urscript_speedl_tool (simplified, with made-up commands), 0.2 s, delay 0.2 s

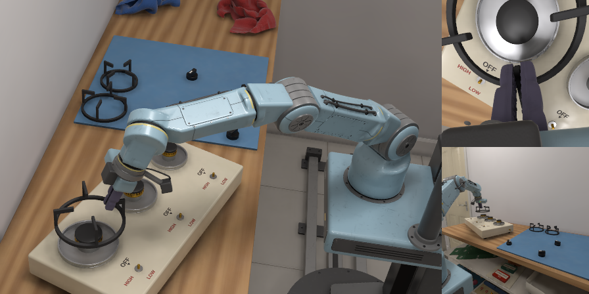R -133 1056 1061, -37 92 -12, -32 0 95, 5. Base. Camera 1252, 6 64 77, 100 -9 0

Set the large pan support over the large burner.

speedl(in_tool([-0.032, -0.005, 0.092, 0.00, 0.00, 0.00]), a=5)
rq_move(254)
set_base([0.000, 0.002, 0.00])
